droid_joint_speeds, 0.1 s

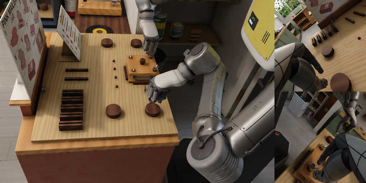R joints 15 57 -27 126 91 -74 -58, 432 -227 98, 4 9 -99, -25 97 8, 7, tips 16 34 134, 17 67 135, 7 48 74, -11 45 67. L joints 41 33 -88 135 1 -115 109, 425 73 103, 8 3 -100, -97 -22 -8, 6, tips 16 -35 134, 17 -67 136, 7 -47 80, -11 -44 71. Torso joints 821. Base. Camera 581 695 735, -10 -72 -69, -99 3 11

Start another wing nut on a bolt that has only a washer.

[0.03, 0.04, 0.04, 0.04, 0.06, -0.02, 0.04, 0.94, 0.000, 0.000, 0.000, 0.000, 0.000, 0.000, 0.000, 0.000, 0.000, 0.000, 0.000, 0.000, 0.01, -0.09, 0.00, -0.07, 0.01, -0.02, 0.00, 0.94, 0.000, 0.000, 0.000, 0.000, 0.000, 0.000, 0.000, 0.000, 0.000, 0.000, 0.000, 0.000, 0.000, 0.000, 0.000, 0.00]
